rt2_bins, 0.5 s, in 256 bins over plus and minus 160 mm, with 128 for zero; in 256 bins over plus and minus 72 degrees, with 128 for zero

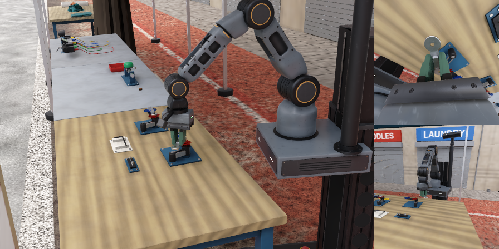R 487 74 116, 1 0 -100, 93 -37 1, 15. Base. Camera 547 1387 698, -6 -93 -37, -100 8 -4

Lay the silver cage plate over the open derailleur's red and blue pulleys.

0 117 33 119 128 128 173 255 128 128 128
